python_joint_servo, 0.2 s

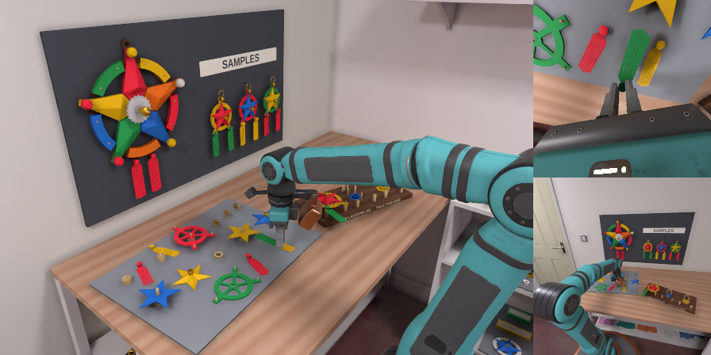R joints 22 -19 127 0 72 143, 418 -141 66, 0 0 -100, 26 -96 0, 13. Camera 85 719 708, 36 -82 -44, -92 -39 -1
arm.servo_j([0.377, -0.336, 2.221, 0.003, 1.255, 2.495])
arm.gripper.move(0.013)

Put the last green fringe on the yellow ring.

arm.servo_j([0.443, -0.344, 2.178, 0.003, 1.307, 2.308])
arm.gripper.move(0.009)
